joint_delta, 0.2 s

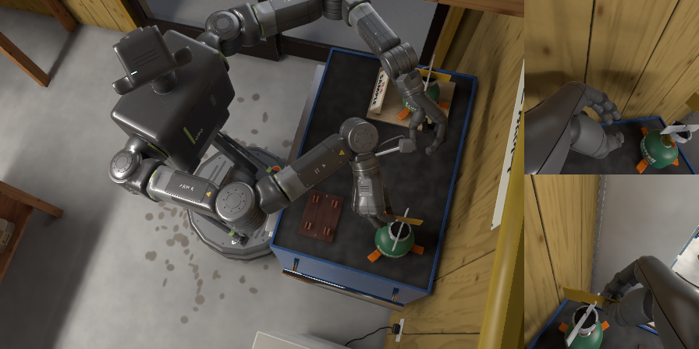R joints 105 -3 -90 59 50 -109 132, 619 -17 260, 48 1 -88, 28 -95 14, 0, tips 15 40 124, 23 53 126, 5 53 125, -11 42 56, -22 41 51. L joints 82 52 -67 90 78 -48 70, 614 189 232, 19 -74 -65, -97 -25 0, 17, tips 15 -31 124, 24 -63 126, 6 -63 125, -10 -40 66, -21 -39 59. Torso joints 368. Base. Camera 624 -323 1424, -26 21 -94, 86 50 -13

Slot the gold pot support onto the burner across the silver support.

R472427476366491501525500t502516494i498492497m500493497r500500500l500500500 L500500500501500500501499t500500500i500500500m500501500r500500500l500500499 B500500500
